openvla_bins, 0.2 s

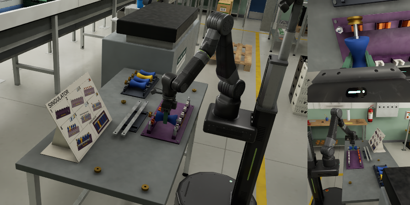R 66 92 1716, -9 89 44, 27 -41 87, 34. Base. Camera 916, 9 -89 -44

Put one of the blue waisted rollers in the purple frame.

123 142 136 128 128 128 57 128 128 128
